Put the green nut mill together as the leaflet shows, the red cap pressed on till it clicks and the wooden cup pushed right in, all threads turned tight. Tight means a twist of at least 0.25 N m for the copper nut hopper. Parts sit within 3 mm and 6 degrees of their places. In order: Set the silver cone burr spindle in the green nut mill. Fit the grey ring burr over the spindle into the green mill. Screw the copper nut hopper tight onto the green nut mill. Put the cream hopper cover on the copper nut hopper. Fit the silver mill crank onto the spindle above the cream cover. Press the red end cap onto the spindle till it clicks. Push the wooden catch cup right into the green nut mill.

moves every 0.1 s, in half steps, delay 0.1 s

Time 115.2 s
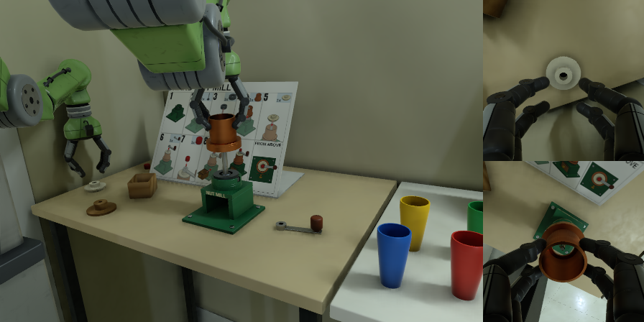C518 R484543440500600504600500503039t519472646i518527646m482528646r482471646e480504364 L384579493500600500418500443035t518526647i518474647m482474647r482526647e387521416

R500552498498480500500e500512498
R500528496e500502494 Le500502502
hold
R502500496
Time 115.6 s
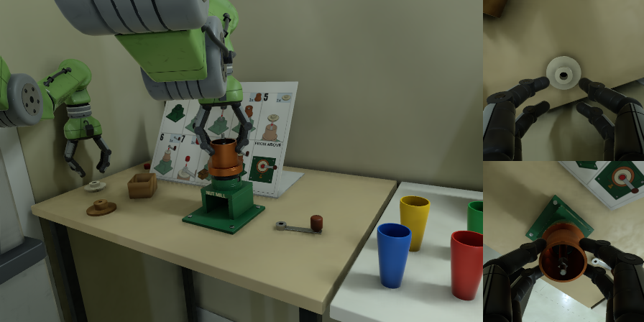C518 R484554440500600500599500517039t519472646i518527646m482528646r482471646e480506365 L384579493500600500418500443035t518526647i518474647m482474647r482526647e387521416

hold
hold
R500500502
R500502504i501469488m501467487r501532488
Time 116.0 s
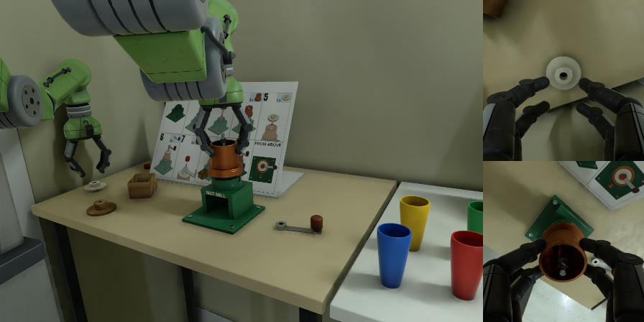C518 R484555440500600500599500516039t519472646i518527646m482528646r482471646e480506364 L384579493500600500418500443035t518526647i518474647m482474647r482526647e387521416

R500504502
R500508500i501469488m501467487r501532488
R502510498i501469488m501467487r501532488
R502508496500506500500i501469488m501467487r501532488
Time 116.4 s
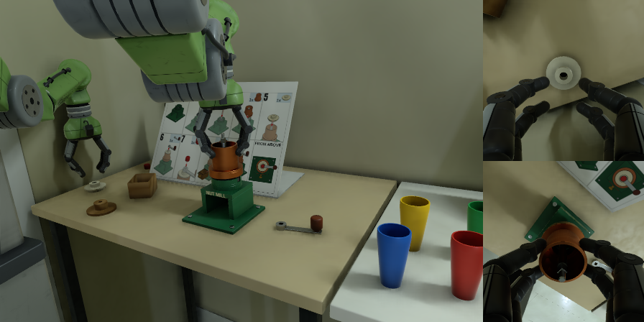C518 R484556441500600500599500516039t519472646i518527646m482528646r482471646e480507365 L384579493500600500418500443035t518526647i518474647m482474647r482526647e387521416

R500504496500542500500i501469488m501467486r501532487
R500502496500584500500i501469488m501467487r501532488
R502500498500604500500i501469488m501467487r501532488
R502498498500608500500i501469488m501467487r501532488
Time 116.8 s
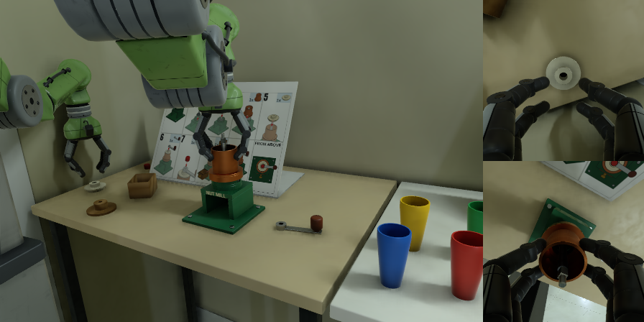C518 R484558441500600500599500486039t519472646i518527646m482528646r482471646e480509365 L384579493500600500418500443035t518526647i518474647m482474647r482526647e387521416

R502498498500608500500i501469488m501467487r501532488
R502498498500608500500i501469488m501467486r501532487
R502498498500608500500i502469488m501467486r501532487
R502498498500610500500i502469488m502467487r502532487
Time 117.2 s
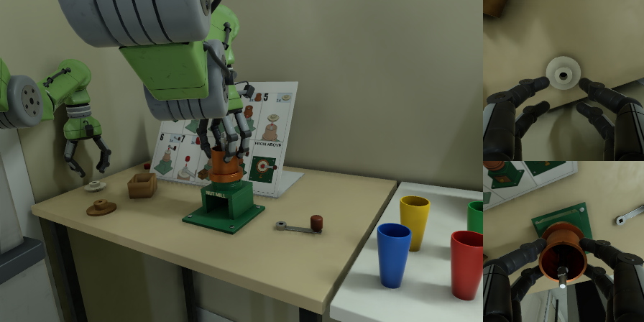C518 R484558441500600500560500420039t519472646i518527646m482528646r482471646e480513366 L384579493500600500418500443035t518526647i518474647m482474647r482526647e387521416

R502498498500608500500i502469488m502467487r502532488
R502498498500608500500i502469488m502467487r502532488
R502498498500608500500i502469488m502467486r502532487
R502498498500608500500i502469488m502467486r502532487e500506504
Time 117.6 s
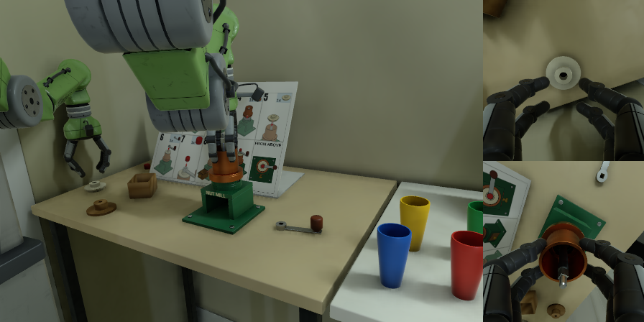C518 R484558441500600500485500401039t519472646i518527646m482528646r482471646e480517367 L384579493500600500418500443035t518526647i518474647m482474647r482526647e387521416

R502498498500608500500i502469488m502467487r502532487e500498502
R502498498500608500500i502469488m502467487r502532488e500496502
R502498498500608500500i502469488m502467487r502532488
R502498498500608500500i502469488m502467487r502532488e500502506
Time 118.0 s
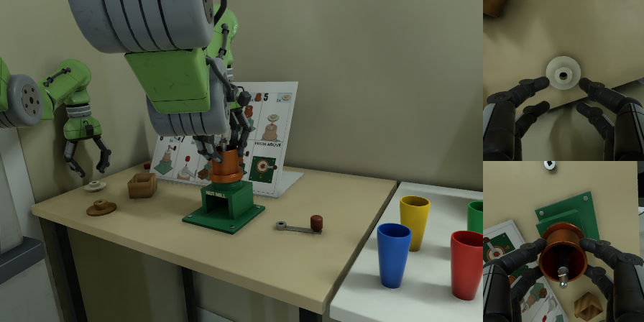C518 R483558441500600500419500441039t519472646i518528646m482528646r482471646e480518367 L384579493500600500418500443035t518526647i518474647m482474647r482526647e387521416

R502498498500608500500i502469488m502467487r502532488e500494502 Le500500502
R502498498500608500500i502469488m502467487r502532488
R502498498500608500500i502469488m502467487r502532488e500500502 Le500502502
R502498498500608500500i502469488m502467487r502532488e500498504
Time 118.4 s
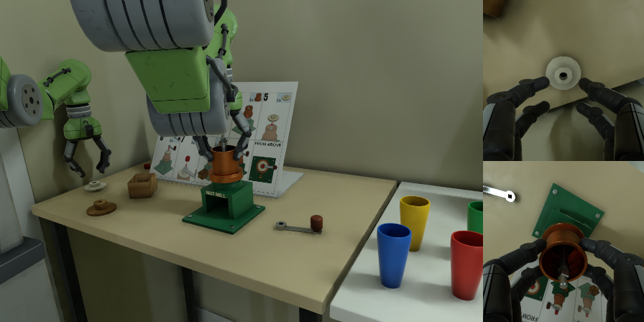C518 R483558441500600500401500516039t519472646i518528646m482528646r482471646e480519367 L384579493500600500418500443035t518526647i518474647m482474647r482526647e387521416

R502498498500608500500i502469488m502467487r502532488e500494500 Le500504502
R502498498500608500500i502469488m502467487r502532488
R502498498500608500500i502469488m502467487r502532488e500500502 Le500502502
R502498498500608500500i502469488m502467487r502532488e500498502
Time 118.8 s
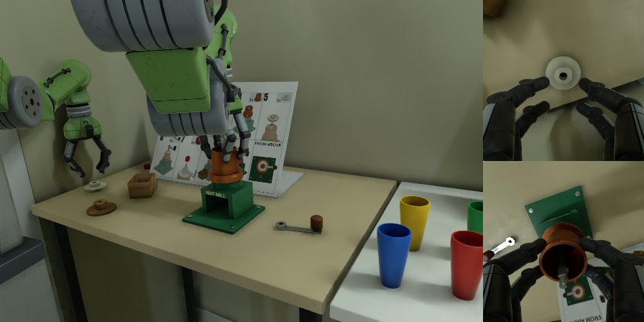C518 R483558441500600500442500581039t519472646i518528646m482528646r482471646e480519367 L384579493500600500418500443035t518526647i518474647m482474647r482526647e387521416

R502498498500608500500i502469488m502467486r502532487e500502502
R502498498502608500500i502469489m502467487r502532488e500502504
R502498498502608500500i502469489m502467487r502532488
R502498498500608500500i502469489m502467487r502532488
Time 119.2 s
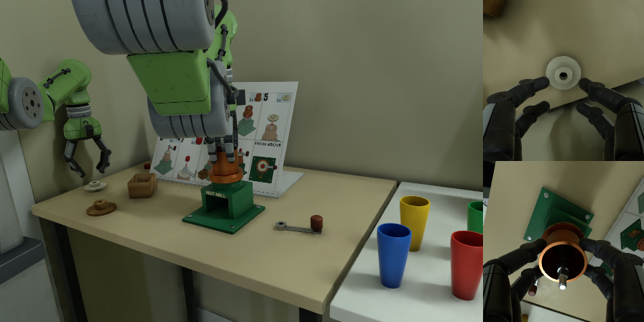C518 R483558441500600500517500599039t519472646i518528646m482528646r482471646e480519367 L384579493500600500418500443035t518526647i518474647m482474647r482526647e387522416

R502498498500608502500i502469488m502467487r502532488
R502500498500600500500t499517495i502476492m502474491r502525492e501510508
R502498498500564500500t500506498i501492498m501491498r501509498
R502498498500524500500t500499500i500501500m500501500r500500501
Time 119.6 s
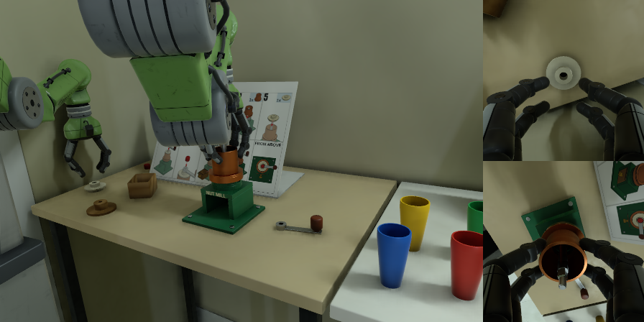C518 R484558441500600500581500559040t519472646i518527646m482528646r482471646e480522368 L384579493500600500418500443035t518526647i518474647m482474647r482526647e387522416

R502498498t500499500i500501500m500501500r500499500
R502498498500500500500t500499500i500502500m500502500r500499500
Rt500499500i500502500m500502500r500499499
R500498498500492500500t500497500i500505500m500505500r500497500
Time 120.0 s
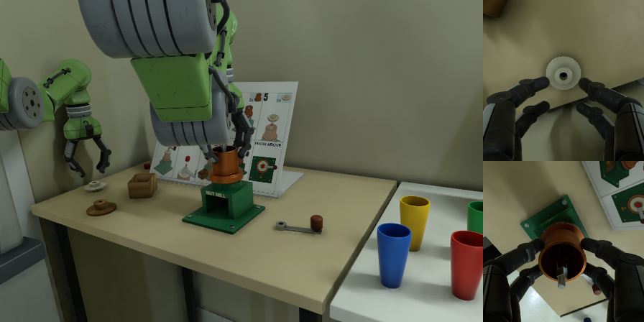C518 R484558441500600500587500549046t519468646i518530646m482530647r482468647e480522369 L384579493500600500418500443035t518526647i518474647m482474647r482526647e387522416

R500498498500454500500t499496500r500496500
R500500496500412500500
R500500496500392500500t499499500r500499500
R500500498500388500500
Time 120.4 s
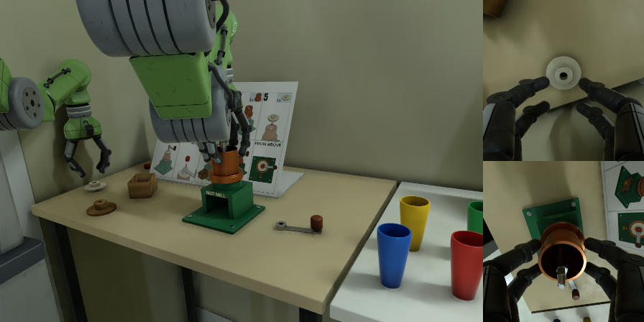C518 R484558441500600500559500581053t519465646i518534646m482534647r482464646e480521368 L384579493500600500418500443035t518526647i518474647m482474647r482526647e387522416

R500498498500386500500e500476494 Le500502502
R502498498500388500500
R502498498500388502500
R500500498500388502500
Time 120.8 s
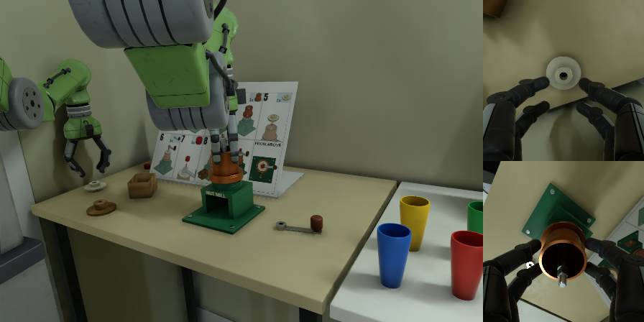C518 R484558441500600500481500598053t518465646i518534646m482535647r482465646e480516367 L384579493500600500418500443035t518526647i518474647m482474647r482526647e387522416

R500498498502388500500
R500498498502388500500
R500500496500388500500
R502500498500388500500
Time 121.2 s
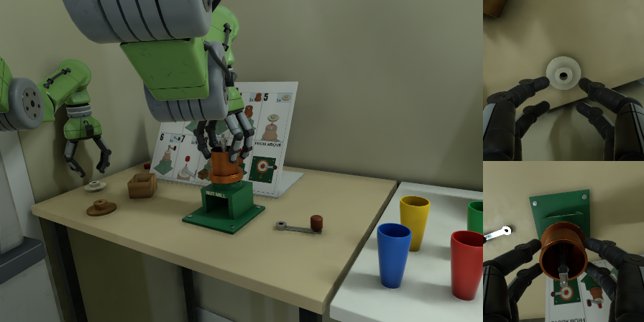C518 R484558441500600500415500552053t518465646i518534646m482535647r482465646e480513366 L384579493500600500418500443035t518526647i518474647m482474647r482526647e387522416

R502498498500386500500
R500498498500386500500
R500498498502388500500
R500498498502388500500
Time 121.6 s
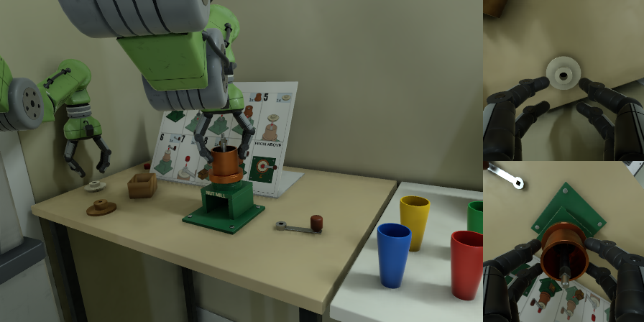C518 R484558441500600500407500463053t518465646i518534646m482535647r482465646e480509365 L384579493500600500418500443035t518526647i518474647m482474647r482526647e387522416

R502498496500388500500
R500498498500388500500
R500500498502388500500
R500500498502388500500t500502500i500498500m500497500r500503500e500498498
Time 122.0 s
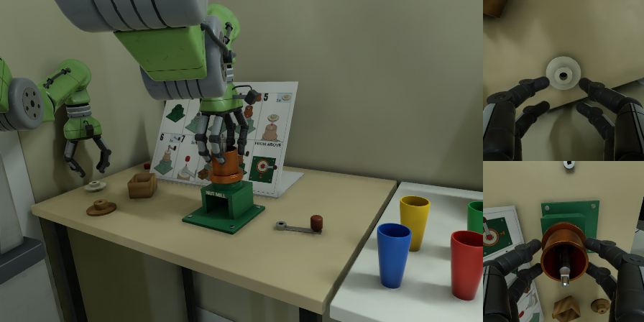C518 R484558441500600500455500411053t518465646i518534646m482535647r482465646e480506365 L384579493500600500418500443035t518526647i518474647m482474647r482526647e387522416

R502498496500388500500t500505500i500495500m500495500r500505500e500504502
R502498498500394500500r500505500
R500498498500432500500t500505500i500495500m500495500r500505500
Rt500505500i500499500m500501500r500505500
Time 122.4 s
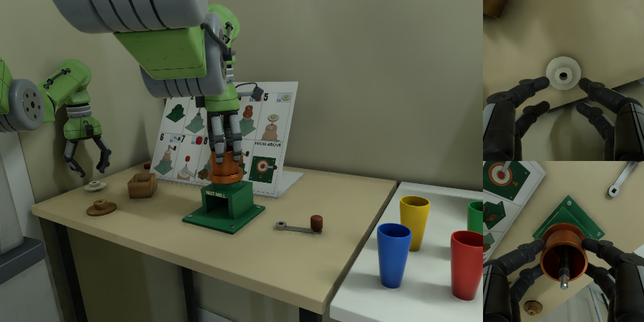C518 R484558441500600500529500404045t518469646i518531646m482531647r482469647e480505365 L384579493500600500418500443035t518526647i518474647m482474647r482526647e387523416

R502500498502496500500t501500500m500499500r500501500
Rt500508498i500487497m500487497r500513497
Rt500516495i500474492m500473492r500525492
Rt500523492i500466487m500465486r500534487
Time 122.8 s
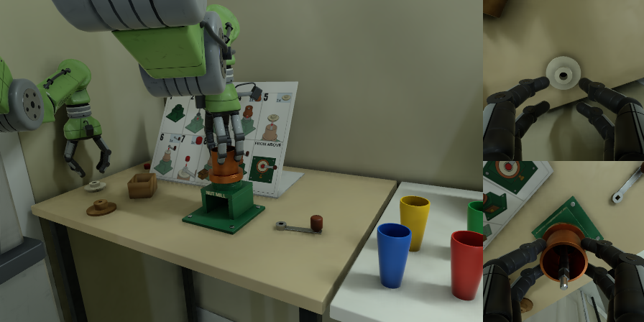C518 R484558441500600500534500406040t519472646i518528646m482529646r482471646e480505364 L384579493500600500418500443035t518526647i518474647m482474647r482526647e387523416

Ri500469488m500467487
hold
hold
R502498498500544500500
R502500498500586500500
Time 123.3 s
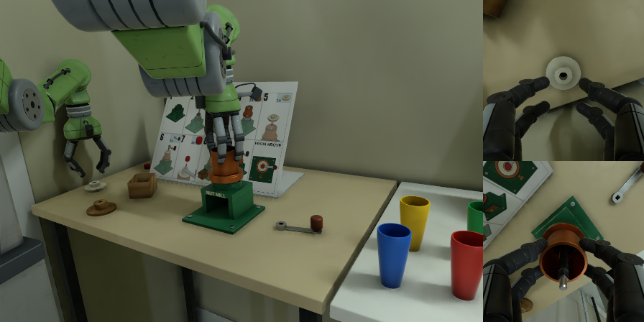C518 R484558441500600500531500405038t519473646i518527646m482528646r482471646e480506364 L384579493500600500418500443035t518526647i518474647m482474647r482526647e387523416

R502500498500606500500
R502500498500606500500
R502500498500606500500
R502500498500606500500
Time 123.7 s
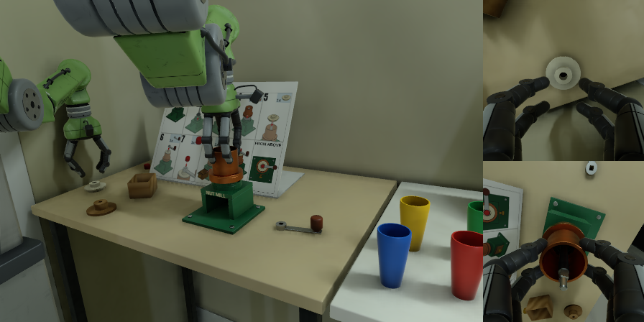C518 R484558441500600500466500406038t519473646i518528646m482528646r482471646e480509365 L384579493500600500418500443035t518526647i518474647m482474647r482526647e387523416

R502500498498606500500
R502500498498606500500
R502500498500606500500
R502500498500606500500
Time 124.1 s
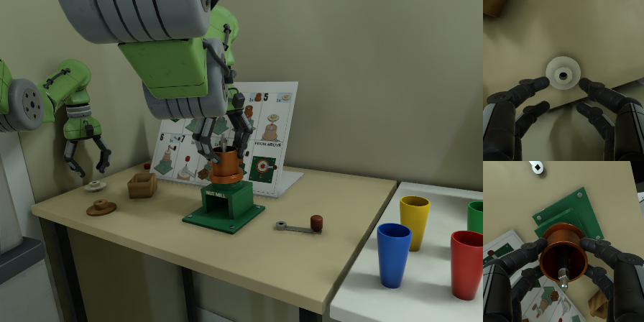C518 R484558441500600500410500456038t519473646i518528646m482528646r482472646e480513366 L384579493500600500418500443035t518526647i518474647m482474647r482526647e387523416

R502500498500606500500
R502500498500606500500
R502500500500606500500
R502500500500606500500
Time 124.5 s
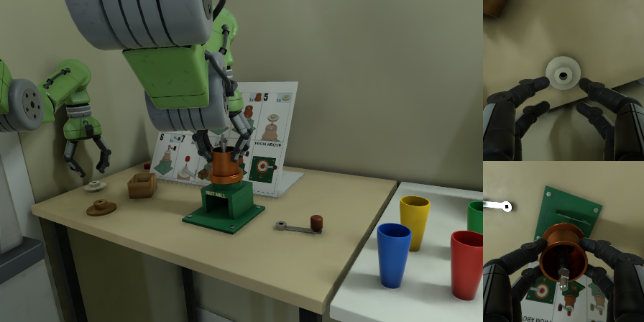C518 R483558441500600500405500532038t520473646i518528646m482528646r482472646e480517367 L384579493500600500418500443035t518526647i518474647m482474647r482526647e387523416

R502500500500606500500e500506504
R502500500500606500500
R502500500500606500500t498521493i501469488m501468488r501532487
R502500498502602500500i501469488m501468488r501532487
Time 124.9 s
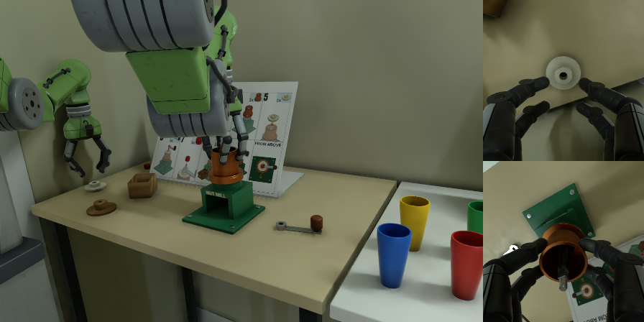C518 R483559441500600500455500589038t520473646i518528646m482528646r482471646e480519368 L384579493500600500418500443035t518526647i518474647m482474647r482526647e387522416

R504500498502578500500i501469488m501468488r501532487
R504500500500552500500i501469488m501468487r501532487
R504500500500538500500i501469488m501468487r501532487
R504500498500534500500i501470488m501468488r501532488
